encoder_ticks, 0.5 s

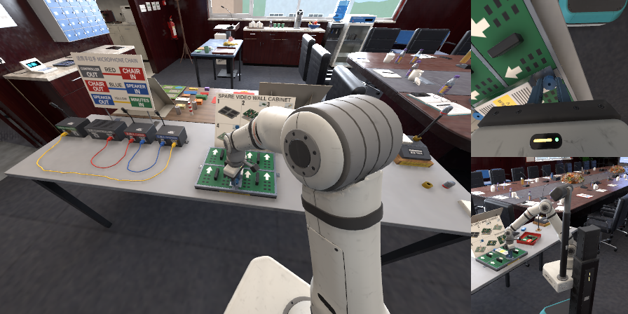R joints -57 27 107 0 47 144, 335 429 854, 0 0 -100, -100 -6 0, 25. Torso joints 395. Base. Camera -10 195 1428, 58 39 -71, 56 -83 0
1396,2355,3260,2049,2578,3683,25,395,0,0,2048

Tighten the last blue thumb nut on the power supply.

1395,2356,3259,2049,2578,3948,40,395,0,0,2048
